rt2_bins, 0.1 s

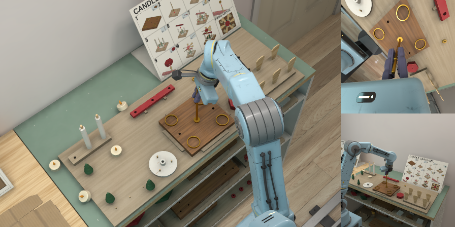R 518 -120 184, 15 30 -94, 91 -41 1, 6. Base. Camera -111 452 1400, 44 -32 -84, -65 -76 -5

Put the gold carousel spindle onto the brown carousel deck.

0 129 127 128 128 128 128 254 128 128 128
